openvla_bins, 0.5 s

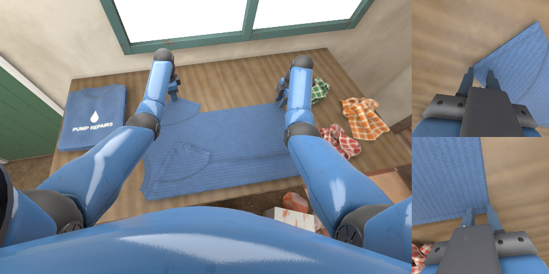R 361 -170 880, 0 45 89, -17 -88 45, 31. L -163 -204 899, 0 45 89, 35 84 -42, 31. Base. Camera 1524, 0 -47 -88

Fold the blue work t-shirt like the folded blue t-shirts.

127 134 140 123 127 127 83 127 134 140 123 128 128 85 128 128 128
